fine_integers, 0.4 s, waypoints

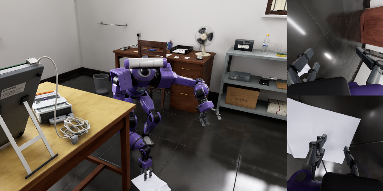R 524 -74 49, 3 -1 -100, -92 -38 -3, 66. L 652 422 559, 69 13 -71, 65 33 69, 128. Camera 1815 -474 1376, -88 26 -40, 28 96 1
52359,-7403,4912,-26037,17374,-530,6588,65208,42176,55861,13852,20702,7160,12800

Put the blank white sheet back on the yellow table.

52497,-8151,2059,-25891,17751,-27,6588,65207,42177,55866,13852,20702,7162,12800
